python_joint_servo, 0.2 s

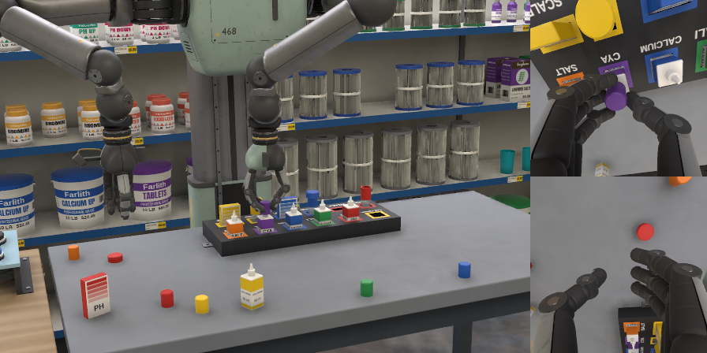R joints 92 81 -122 134 -67 -20 -42, 286 -361 137, 1 0 -100, -100 0 -1, 28, tips 0 -24 145, 23 22 147, 0 22 146, -23 22 146. L joints 90 -5 -123 117 -59 -15 99, 267 -27 102, 0 -1 -100, 33 94 -1, 18, tips 0 16 145, 23 -10 145, 0 -20 147, -23 -10 145. Torso joints 913. Base. Camera 1869 -569 608, -92 31 -25, 33 94 -3
right.servo_j([1.599, 1.421, -2.129, 2.336, -1.168, -0.356, -0.733])
right.gripper.move(0.028)
right.move_thumb(0.000, -0.024, 0.145)
right.move_index(0.023, 0.022, 0.147)
right.move_middle(0.000, 0.022, 0.146)
right.move_ring(-0.023, 0.022, 0.146)
left.servo_j([1.568, -0.083, -2.152, 2.050, -1.030, -0.261, 1.725])
left.gripper.move(0.018)
left.move_thumb(0.000, 0.016, 0.145)
left.move_index(0.023, -0.010, 0.145)
left.move_middle(0.000, -0.020, 0.147)
left.move_ring(-0.023, -0.010, 0.145)
torso.move(0.913)
base.move(0.000, 0.000, 0.000)

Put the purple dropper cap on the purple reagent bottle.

right.servo_j([1.602, 1.422, -2.127, 2.339, -1.173, -0.354, -0.729])
right.move_index(0.023, 0.023, 0.147)
left.servo_j([1.624, -0.127, -2.200, 2.052, -0.962, -0.227, 1.238])
left.gripper.move(0.003)
left.move_thumb(0.000, 0.009, 0.142)
left.move_middle(0.000, -0.009, 0.144)
torso.move(0.911)
